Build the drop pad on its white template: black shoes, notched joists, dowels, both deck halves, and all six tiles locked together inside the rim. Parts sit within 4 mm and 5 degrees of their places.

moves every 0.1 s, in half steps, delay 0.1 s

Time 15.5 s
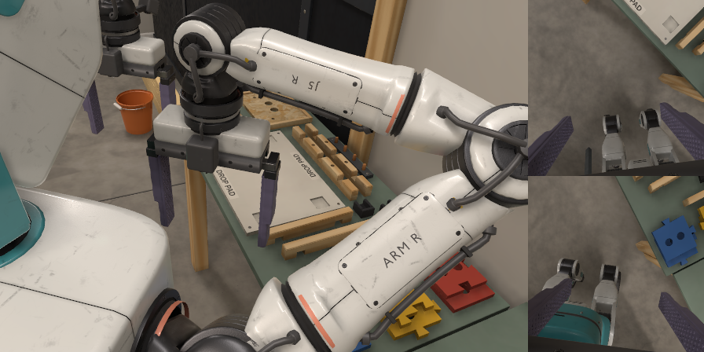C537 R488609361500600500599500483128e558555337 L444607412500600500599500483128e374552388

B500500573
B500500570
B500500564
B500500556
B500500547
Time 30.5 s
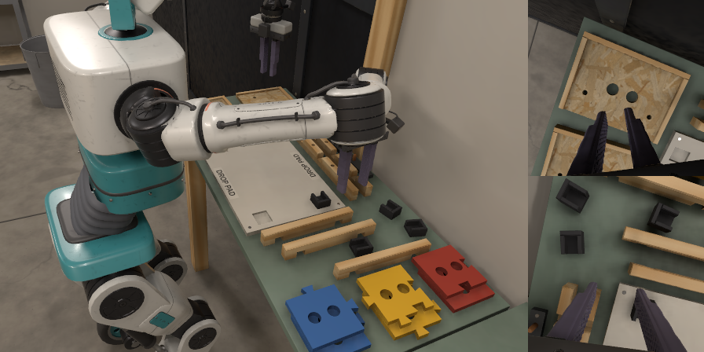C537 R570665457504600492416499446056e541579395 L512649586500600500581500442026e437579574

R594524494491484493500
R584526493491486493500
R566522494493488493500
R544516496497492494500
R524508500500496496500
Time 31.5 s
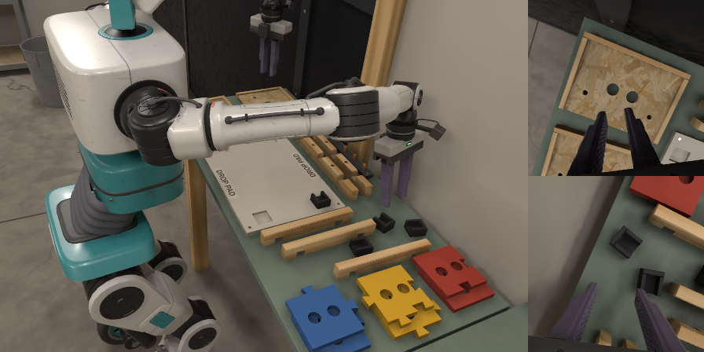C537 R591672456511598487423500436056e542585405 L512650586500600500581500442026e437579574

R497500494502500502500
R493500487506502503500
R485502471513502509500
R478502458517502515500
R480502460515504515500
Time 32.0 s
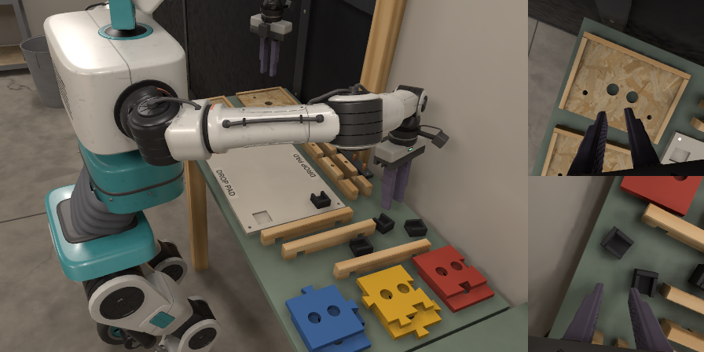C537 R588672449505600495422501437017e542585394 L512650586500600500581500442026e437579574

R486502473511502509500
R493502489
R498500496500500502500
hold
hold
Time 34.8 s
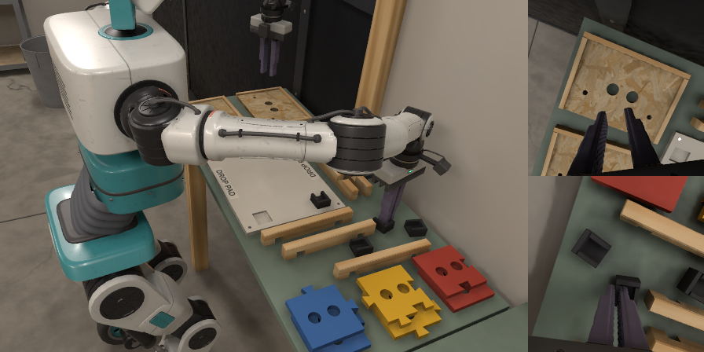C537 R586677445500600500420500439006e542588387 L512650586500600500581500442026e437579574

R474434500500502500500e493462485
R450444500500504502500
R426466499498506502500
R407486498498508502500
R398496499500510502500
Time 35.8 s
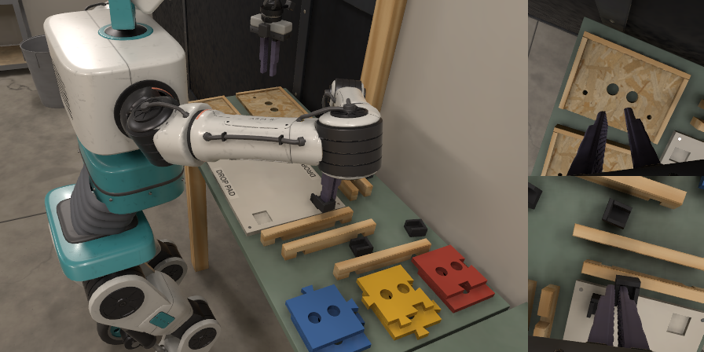C537 R542665445501600500413501451006e535578373 L512650586500600500581500442026e437579574

R394530501500510502500
R404532501500508502500
R418530499500508502500
R442522499
R466514501500504500500
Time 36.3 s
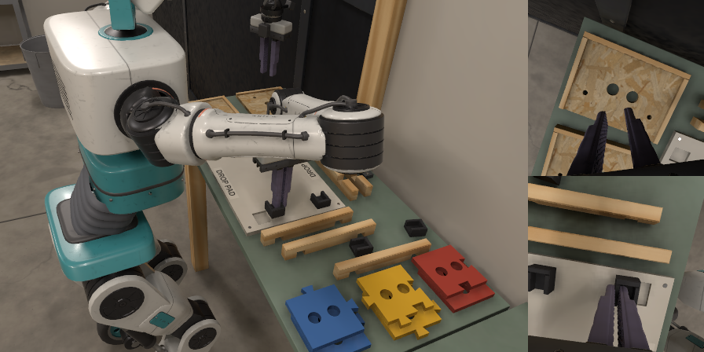C537 R516673445500600500409500458006e538580378 L512650586500600500581500442026e437579574

R484506501e503494514
hold
hold
hold
R500506500500500502500
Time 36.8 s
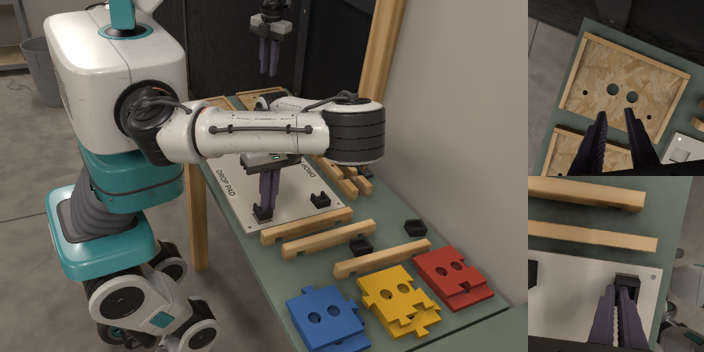C537 R513674445500600500409500459006e538579380 L512650586500600500581500442026e437579574

R500512500
R502514498
R502512500
R500510500
R500508500
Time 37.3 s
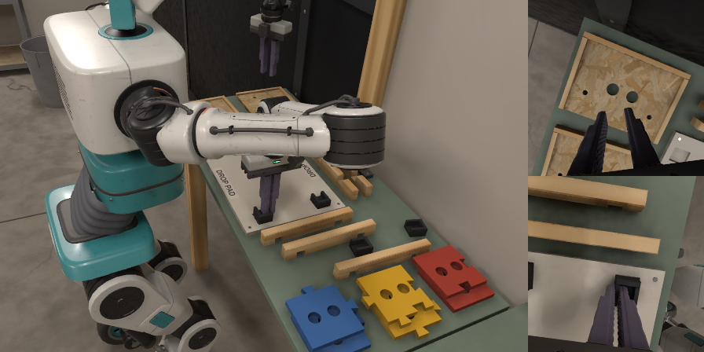C537 R513677445499600500409500459006e539581380 L512650586500600500581500442026e437579574

hold
hold
R500502500500500500511
hold
hold
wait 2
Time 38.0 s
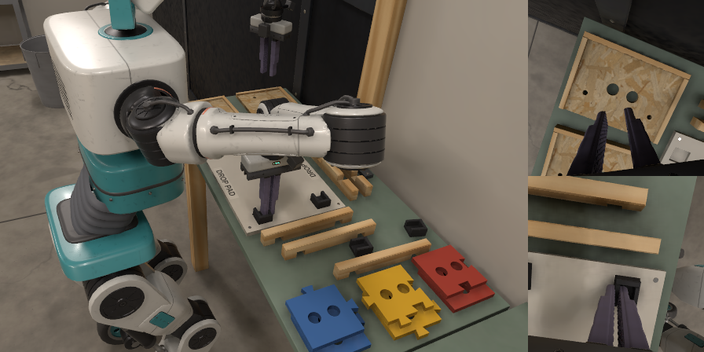C537 R513677445500600500409500459014e539581381 L512650586500600500581500442026e437579574

hold
hold
R500492500
R500482500
R500466500
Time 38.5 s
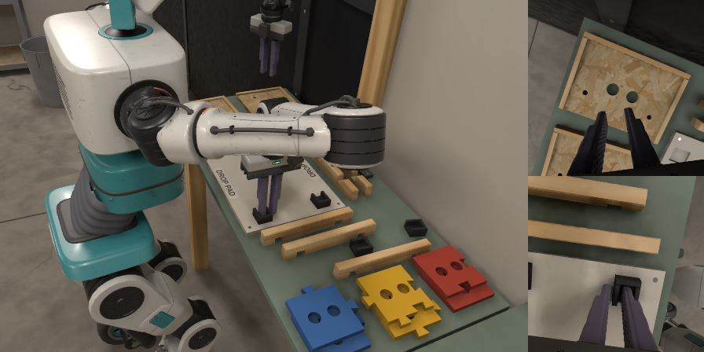C537 R513676445500600500409500459017e538581380 L512650586500600500581500442026e437579574

R502456500500500500540
R510464495500500500540
R523478490500502500540
R545490482500504500540
R566498472500504500520
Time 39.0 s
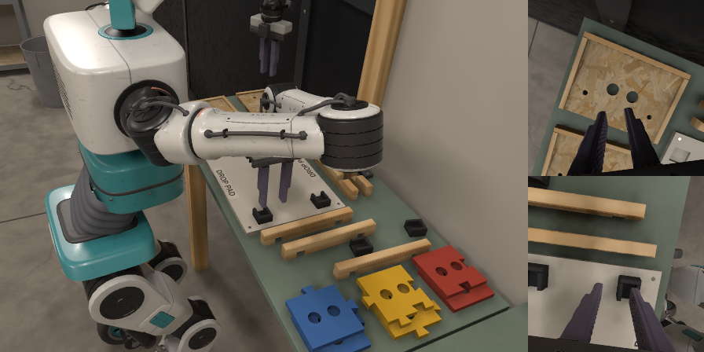C537 R519668443500600500408500460058e535579373 L512650586500600500581500442026e437579574

R583500465500506500500e477510448
R593500460498506500500
R595500459498506500500
R597502459500508498500
R597500457500508498500
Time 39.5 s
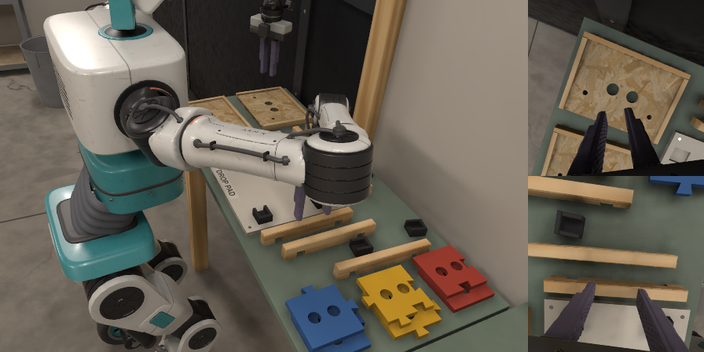C537 R544668432499600500406499466060e530583360 L512650586500600500581500442026e437579574

R595500459500506498500
R585508464500506498500
R574518469498506498500
R552520479
R531518487500502498500
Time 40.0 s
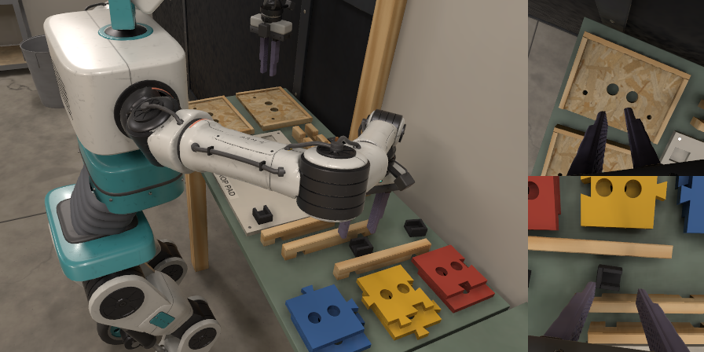C537 R565671423499600500404499471060e530586359 L512650586500600500581500442026e437579574

R514512495
R504504498
hold
hold
R498508500
R498518500
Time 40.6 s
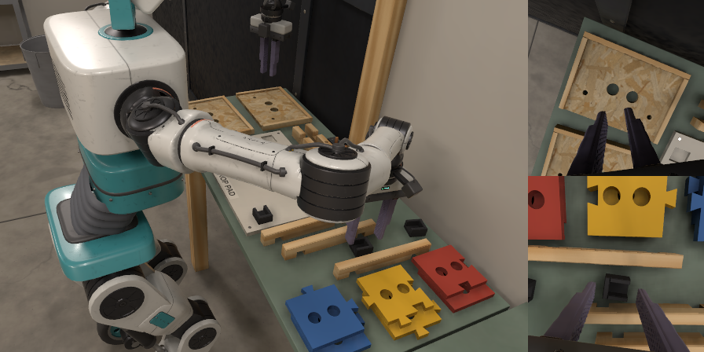C537 R567672422500600500404500472060e530587359 L512650586500600500581500442026e437579574

R500526500
R500530502
R500528500
R500520500500498500460
R500510500500498500460
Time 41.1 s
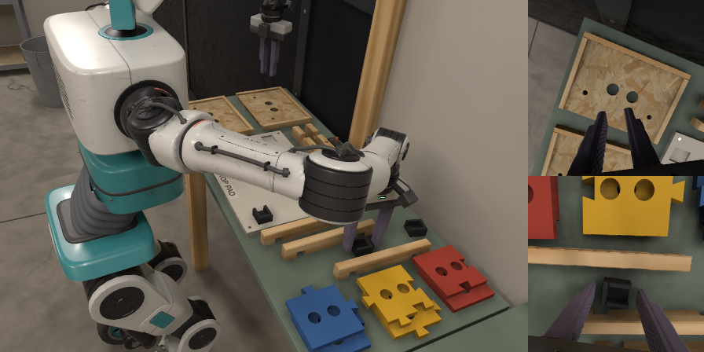C537 R567679422500600500404500471060e531589361 L512650586500600500581500442026e437579574

R500502500500500500460
R500500500500502500460
R500500500500500500460
hold
R500498500
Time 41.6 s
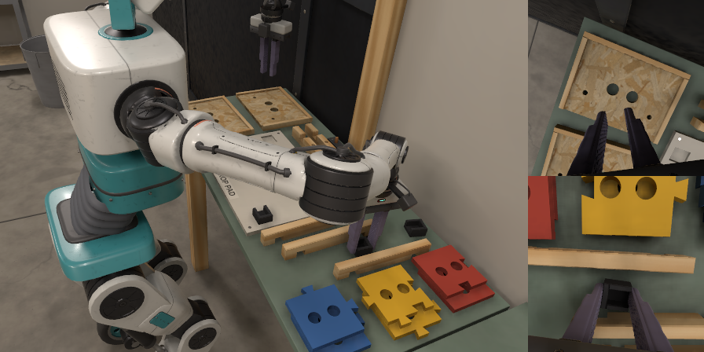C537 R567680422500600500404500471038e531589361 L512650586500600500581500442026e437579574

R500488500
R498474502
R491450509500496500500
R482434520500490500500
R463446539500480500500
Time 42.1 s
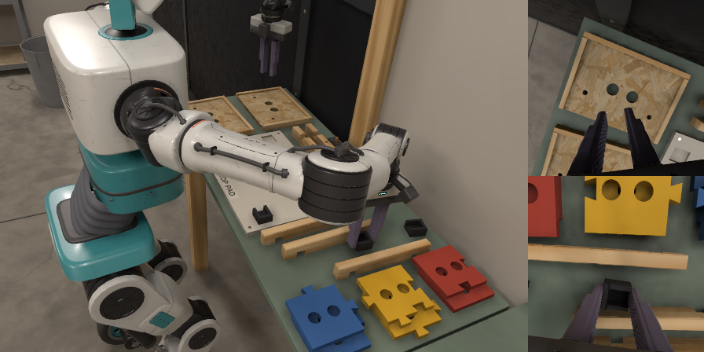C537 R566672423500600500405500469038e530586359 L512650586500600500581500442026e437579574

R445468557500470500500
R432486570498462500500
R423498579500458502500
R419506583500456502500e528482564
R419510583500456500500e529484574
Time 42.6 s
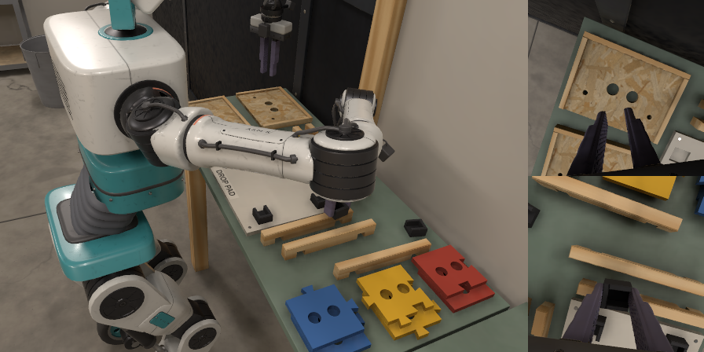C537 R548666441500600499420500439038e536582372 L512650586500600500581500442026e437579574

R419510583502458500500e525488578
R419510583502458502500e520488589
R421510581500456502500
R421510583500456502500
R419510583502456502500
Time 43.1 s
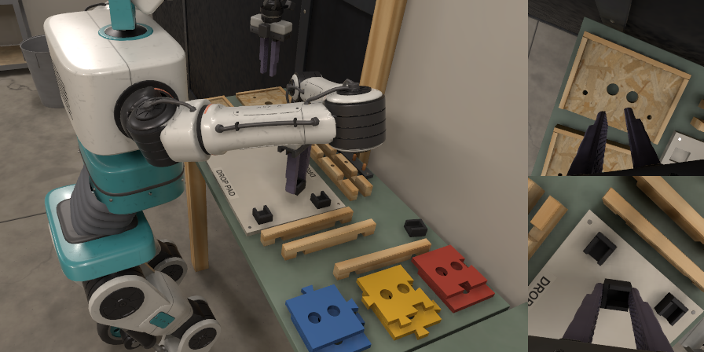C537 R526669465501600499453499412038e541579398 L512650586500600500581500442026e437579574

R419510581502456502500
R421510581502456500500e487504608
R421508583502458500500e477502608
R419510583502458502500e471508603
R419510583502456502500
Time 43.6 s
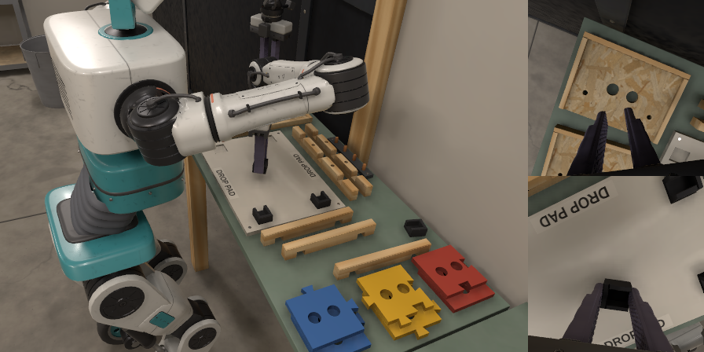C537 R504672488500600499493499400038e537581429 L512650586500600500581500442026e437579574

R421508583500456500500
R423508581500458500500
R428510573502462500500
R439510562502466500500
R458506544502476502500
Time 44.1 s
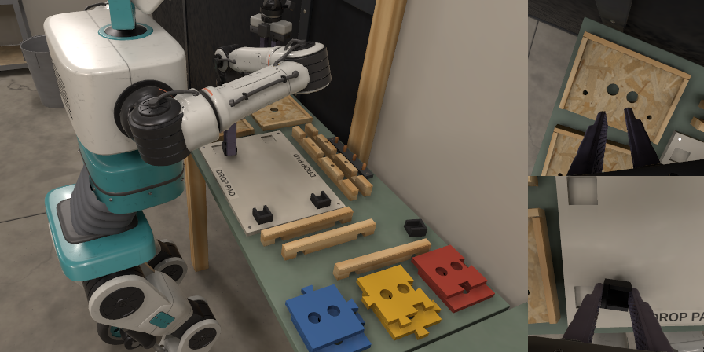C537 R482674510500600499532499405038e523587454 L512650586500600500581500442026e437579574

R476504528502486502500
R491502513
hold
hold
R500506498
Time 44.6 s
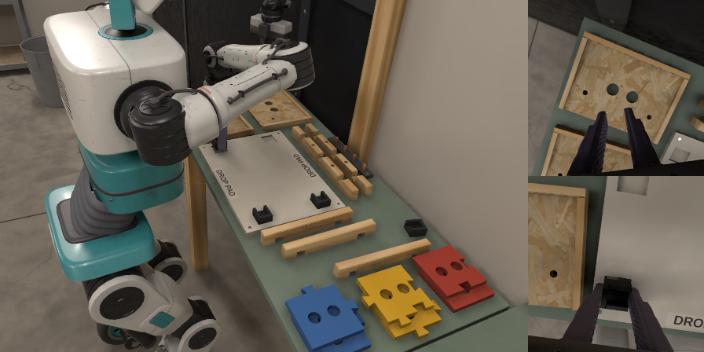C537 R478675515500600500541500409038e520588457 L512650586500600500581500442026e437579574

R500510500
R500512500
R502514500
R502512498502500498500
R500506500
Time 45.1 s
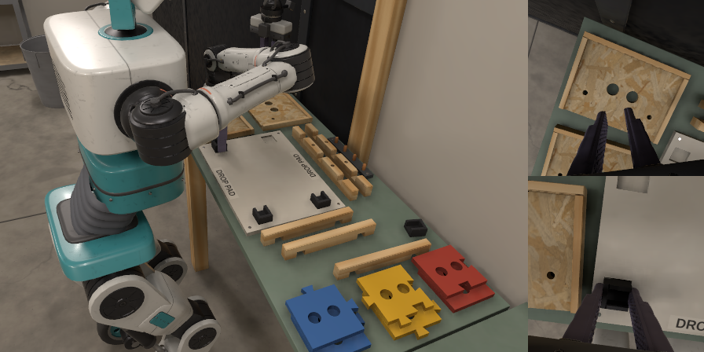C537 R478678515500600500541500409038e520590457 L512650586500600500581500442026e437579574

R500502500500500500500
hold
hold
R500502500500500500523
hold
hold
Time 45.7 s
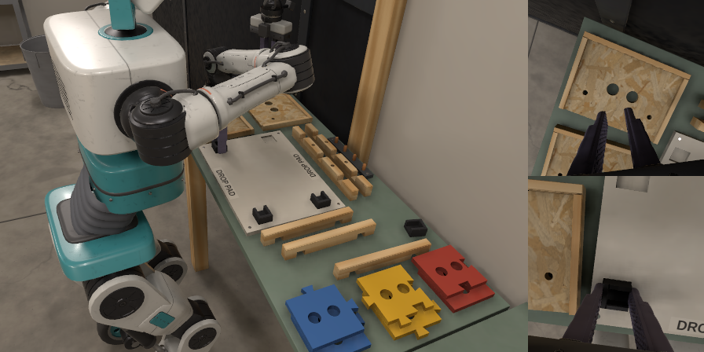C537 R478679515500600500541500409038e520590457 L512650586500600500581500442026e437579574

hold
hold
hold
R500494500 L494504497500502500511
R500486500 L483510491500506500500
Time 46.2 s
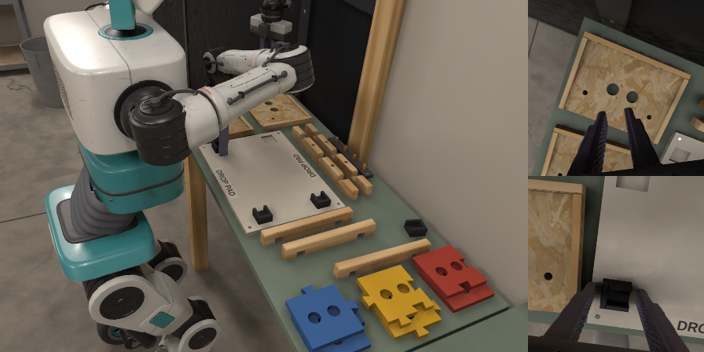C537 R478679515500600500541500409061e520590457 L511650585500600500581500441026e437579574

R506472497500504500500 L466522481500510500500
R517454490500512500500 L443536467500516500500e444502523
R536452479500528502496 L424544455500524500500e426502525
R559464465498546504500 L409546446498528500500
R578482453499562506500 L402546440498530502500
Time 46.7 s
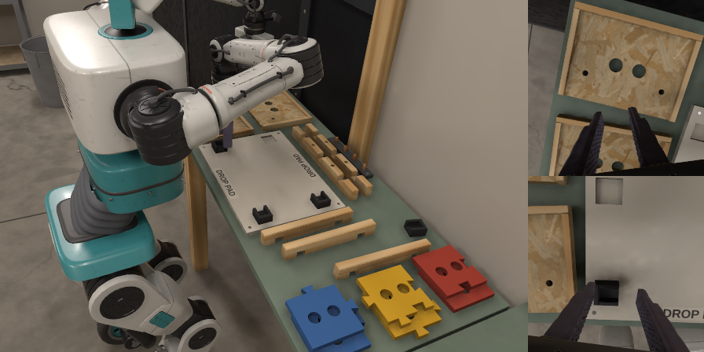C537 R486668510499600500521500402057e527584449 L494660576501600500569500428037e420580580

R594494446499572506500e553484415 L400546441498530502500
R601502439499578506500 L407546444498528502500
R601502439501580506500 L417548449500526500500
R603504439503580506500 L434542460500520502500
R603504441502578504500 L458526474498512502500
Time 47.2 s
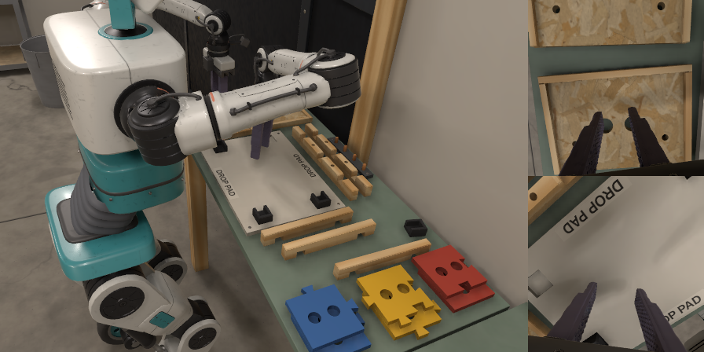C537 R513668494493600505449500414057e540582421 L470672562501600501549500413037e400587583

R603504441502578504500 L477514486498508502500
R601504441502580504500
R601504439504580504500e504500409
R603504439506578501500e497496420
R603502441504578500500e493502426 Le502494500
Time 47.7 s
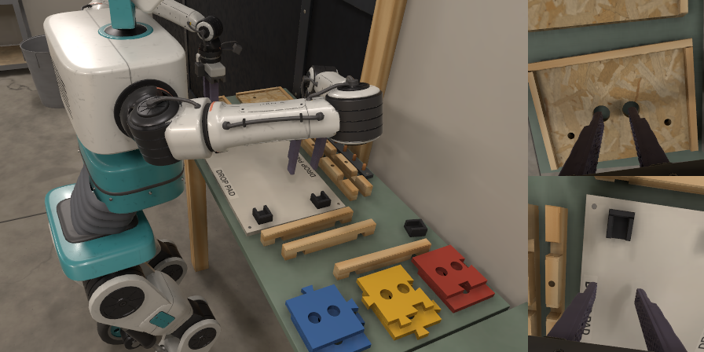C537 R542669476496599513403500474057e542582395 L467674560500600500546500411037e398588583

R601502441504580500500e492506434
R603504439506580499500e491506443
R603504441506578497500e490504451
R603504441504578496500e491504463
R601502441504580496500e494506474
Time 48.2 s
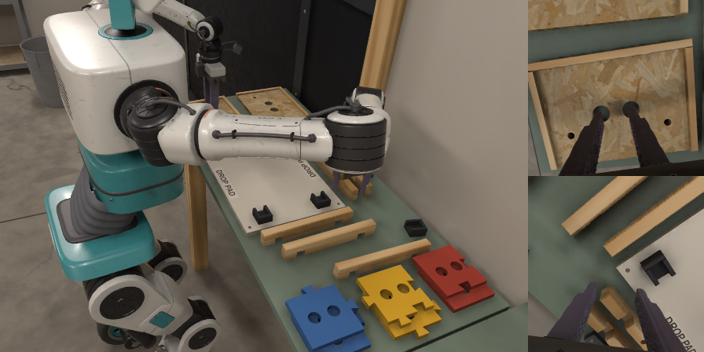C537 R570670459509598517413500549057e539584380 L467674560500600500546500411037e399587583

R601504439504580496500e494500482
R603504439503580494500
R597502443503574494500
R584504450501566494500
R567504462499552494500
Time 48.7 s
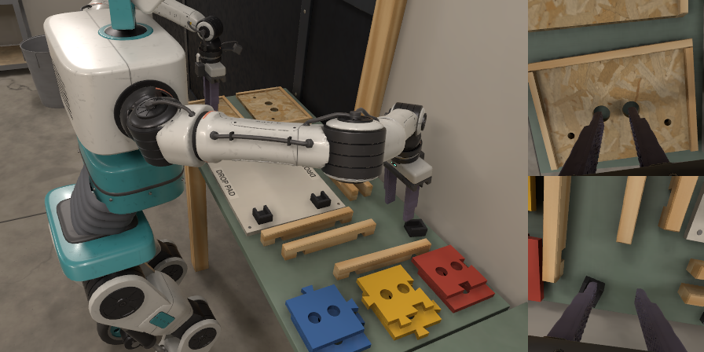C537 R597671443523597508467500595057e539585379 L467674560500600500546500411037e399587583

R544502476500534496500
R523500486500518498500
hold
hold
hold
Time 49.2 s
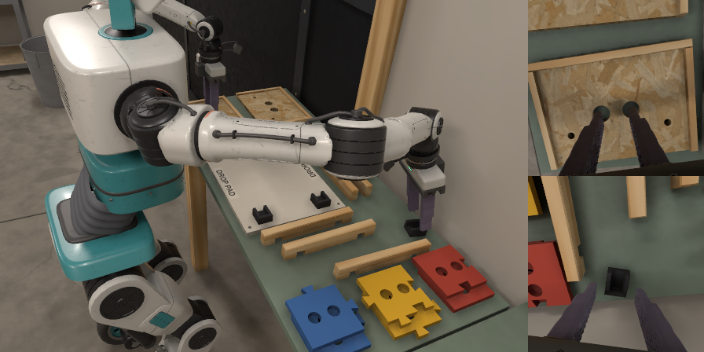C537 R603671439525597504484500599057e540586381 L467674560500600500546500411037e399587583

hold
R500508500
R500518502
R500526500
R500528500
R500524500
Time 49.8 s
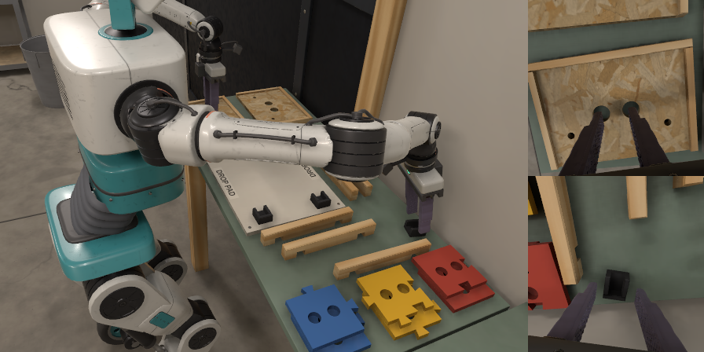C537 R603675439525597504484500599057e540588382 L467674560500600500546500411037e399587583

R500516500500502500460
R500508500500502500460
R500504500500500500460
hold
R500500500500500500460
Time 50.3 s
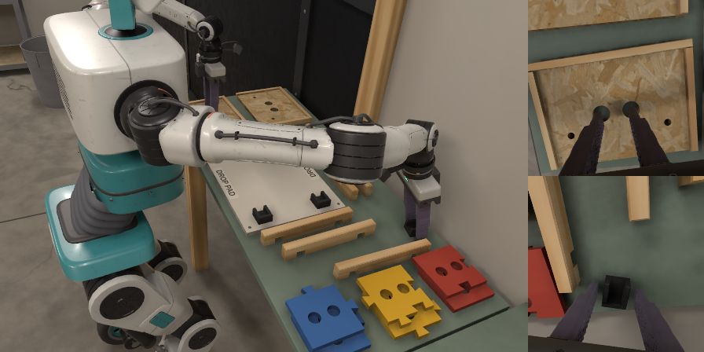C537 R603679439525597504484500599035e540589382 L467674560500600500546500411037e399587583

R500500500500500500490
R500498500500500500490
R500488500500500500490
R498474502
R491450509500494500500
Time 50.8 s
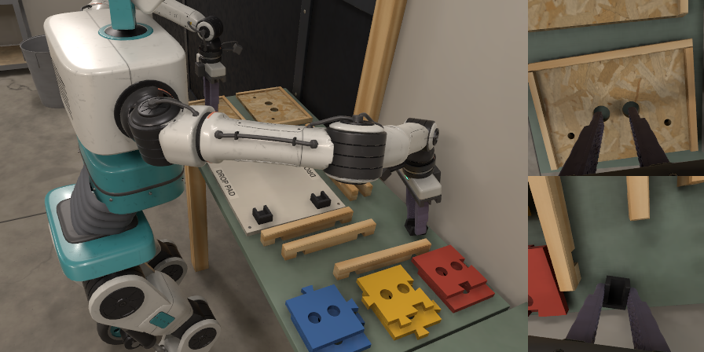C537 R603676440525597504484500599033e540588382 L467674560500600500546500411037e399587583

R482434520500488500500
R463444537500478500500e493470495
R445466555500468500500e496476502
R432486570500460500500e501486512
R423496579500456500500e504492518
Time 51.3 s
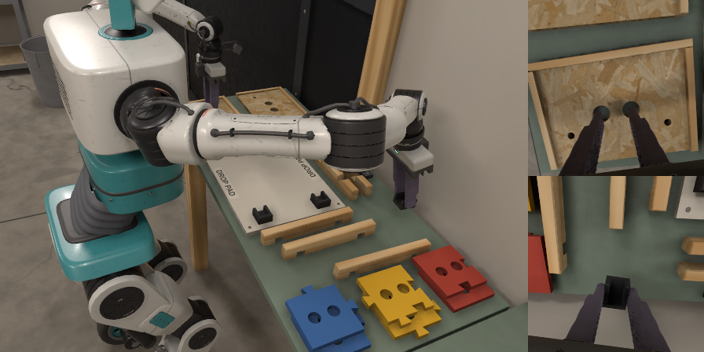C537 R591664452524596510460500592033e539582381 L467674560500600500546500411037e399587583

R419500581500452502500e506496528
R419502581500452502500e507498534
R421502583502454502500e508498539
R421500581502454500500e506496542
R419500581500452500500
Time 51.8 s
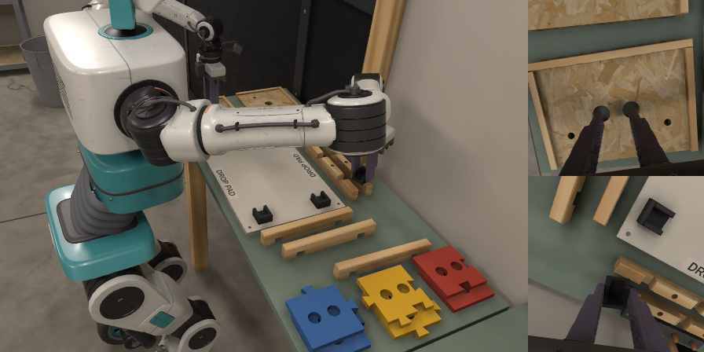C537 R569664475517597520424500565033e541580391 L467674560500600500546500411037e399587583

R419500581500452500500
R421502581500454502500
R421504581502454502500
R421510581502452500500
R421516581500452500500e495510575
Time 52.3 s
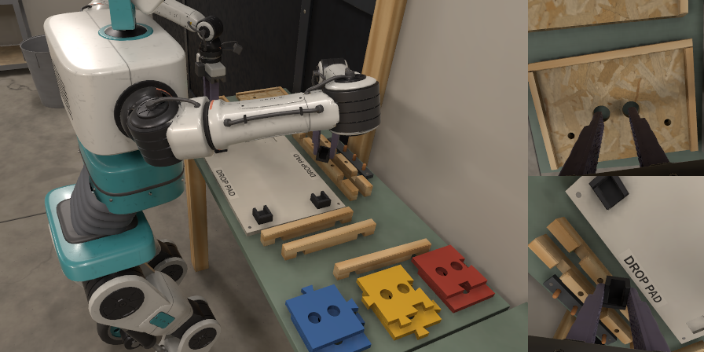C537 R547665498507597525403500524033e542582408 L467674560500600500546500411037e399587583

R421518581500454500500e491514577
R421518581502454500500e487520577
R421518581502454502500e481524580
R423518579500454502500
R428518573500458500500
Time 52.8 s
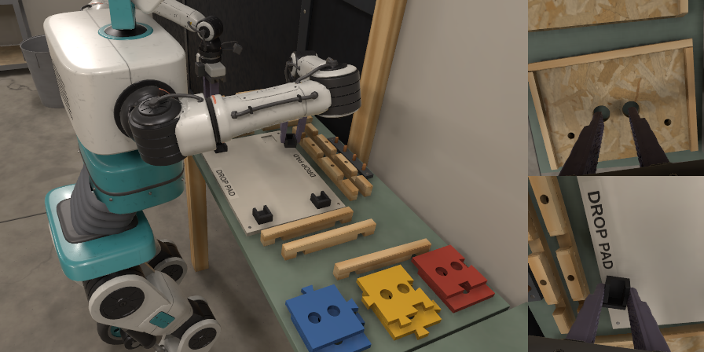C537 R525671521494597525402499479033e537588432 L467674560500600500546500411037e399587583

R439516562502464500500
R458512544502476500500
R476508526502486500500
R491502511
R498500502500498500500
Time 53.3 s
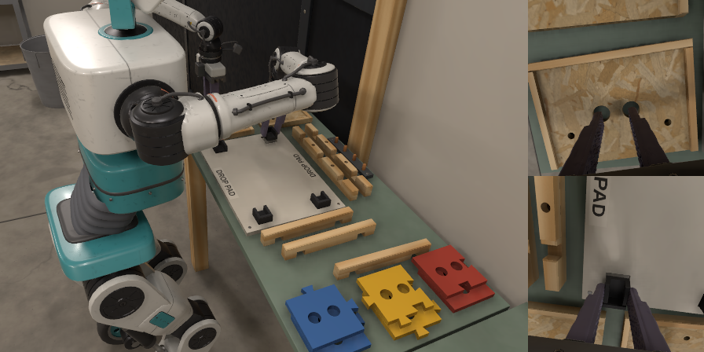C537 R514674532489597524409500459033e532592443 L467674560500600500546500411037e399587583

hold
hold
R500506500
R500512500
R500516500
